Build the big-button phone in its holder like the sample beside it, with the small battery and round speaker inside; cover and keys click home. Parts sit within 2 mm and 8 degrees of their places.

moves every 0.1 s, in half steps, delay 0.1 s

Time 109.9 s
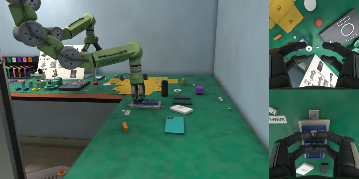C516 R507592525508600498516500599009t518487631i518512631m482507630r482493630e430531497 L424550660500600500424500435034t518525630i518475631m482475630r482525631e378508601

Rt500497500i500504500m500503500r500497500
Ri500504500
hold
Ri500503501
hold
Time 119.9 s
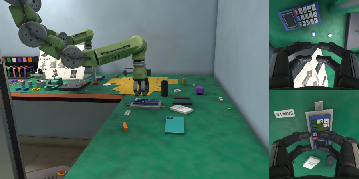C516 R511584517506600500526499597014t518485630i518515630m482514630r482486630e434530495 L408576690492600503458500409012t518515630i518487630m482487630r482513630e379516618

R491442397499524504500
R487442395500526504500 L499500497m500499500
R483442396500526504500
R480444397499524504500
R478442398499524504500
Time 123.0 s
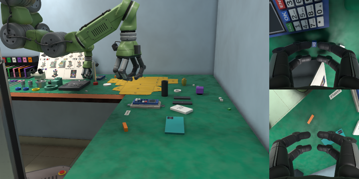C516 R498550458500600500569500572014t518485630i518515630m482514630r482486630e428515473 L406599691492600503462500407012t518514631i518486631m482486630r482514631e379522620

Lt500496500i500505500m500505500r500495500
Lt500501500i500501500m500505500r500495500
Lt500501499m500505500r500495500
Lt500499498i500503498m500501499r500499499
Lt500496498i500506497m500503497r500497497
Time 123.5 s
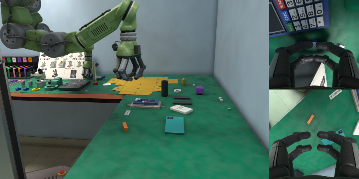C516 R498550458500600500569500572014t518485630i518515630m482514630r482486630e428515473 L406599691492600503462500407005t518511631i518490631m482493631r482507631e379522620

Lr500496497
L498490499i500507497m500504498
L498480499t500496498
L498456499
L499430497m500503498
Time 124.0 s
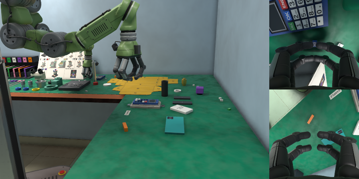C516 R498550458500600500569500572014t518485630i518515630m482514630r482486630e428515473 L406596691492600503462500407005t518511631i518490631m482494630r482506630e379521620

L499400497
L501380496500502500500
L510374491500510500500
L525378484500520500500
L550394467497538501500
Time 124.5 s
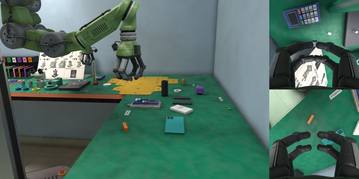C516 R498550458500600500569500572014t518485630i518515630m482514630r482486630e428515473 L408568690493600505458501409005t518511631i518490631m482494629r482506630e379514618

L573412452497556501500e531470486
L587432438499570502500e534486476
L594444430499578502500e536490473
L595454422497584501500
L592464419498588499500
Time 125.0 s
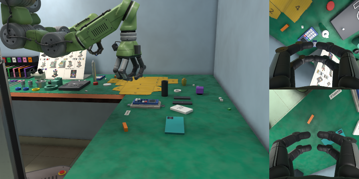C516 R498550458500600500569500572014t518485630i518515630m482514630r482486630e428515473 L429548676495600509415501447005t518511631i518490631m482494629r482506630e386508612

L584472416498588499500
L579476414500588500500
L570482413500588500500e523494466
Re502502501 L567486412498588499500e517488466
L558490411497588501500
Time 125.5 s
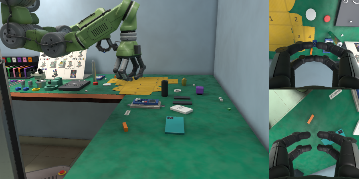C516 R498550458500600500569500572014t518485630i518515630m482514630r482486630e428515473 L450542654502600510403500524005t518511631i518490631m482494629r482506630e392507603

L553494409500588500500
L545498406500586500500
L537500405498586499500
L531502403498588499500
L526506401498588499500
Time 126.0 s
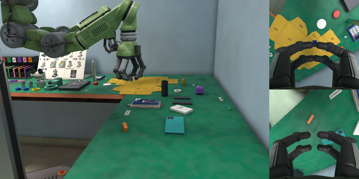C516 R498550458500600500569500572014t518485630i518515630m482514630r482486630e428515473 L463541629508600505450500587005t518511631i518490631m482494629r482506630e395508594

L520510399499588502500
L514512397499586502500
L509514395500586500500
L501518394498586499500
L493524391498588499500
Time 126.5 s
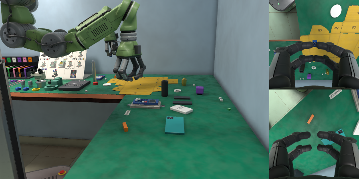C516 R499550458500600500569500572014t518485630i518515630m482514630r482486630e428515473 L468545601509600499528499596005t518511631i518490631m482494629r482506630e395512584

L489528390497588501500
L484532388499586502500
L478536385500586500500
L471546387498584499500
L466554390497580501500
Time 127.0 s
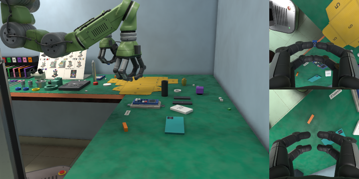C516 R499550458500600500569500572014t518485630i518515630m482514630r482486630e428515473 L465553571504600494588499547005t518511631i518490631m482494629r482506630e391519575

L463562397499574502500
L464572406500568500500
L469576427498552499500
L476574449498536499500
L487562472498520499500
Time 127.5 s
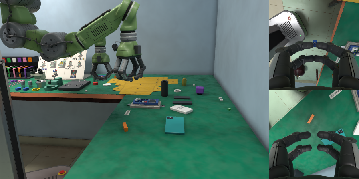C516 R498550458500600500569500572014t518485630i518515630m482514630r482486630e428515473 L456571547499600493599500490005t518511631i518490631m482494629r482506630e385531567

L493548489498510499500
L494526498
L497508501
hold
hold
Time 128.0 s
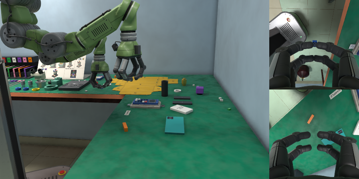C516 R499550458500600500569500572014t518485630i518515630m482514630r482486630e428515473 L455580544499600492598500482005t518511631i518490631m482494629r482506630e383536567

hold
L497498501
hold
L497498503
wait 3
B502498500
B509492500
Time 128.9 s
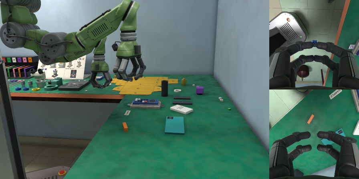C516 R498550458500600500569500572014t518485630i518515630m482514630r482486630e428515473 L455580544499600492598500483005t518511631i518490631m482494629r482506630e383536567

B518483500
B528475500
B537467500
B543462500
B546458500
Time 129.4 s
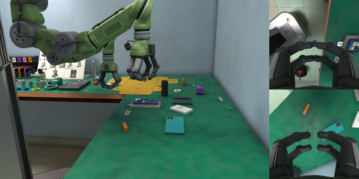C516 R514550452500600500569500572014t518485630i518515630m482514630r482486630e442515467 L471580538499600492598499483005t518511631i518490631m482494629r482506630e397536562

B548457500
B548457500
B546459500
L495498502 B541463500
B535469500
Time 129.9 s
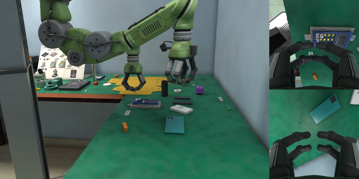C516 R546550439500600500569500572014t518485630i518515630m482514630r482486630e473515455 L503580525499600492598500483005t518511631i518490631m482494629r482506630e428536549

B527476500
B517484500
B507493500
hold
hold
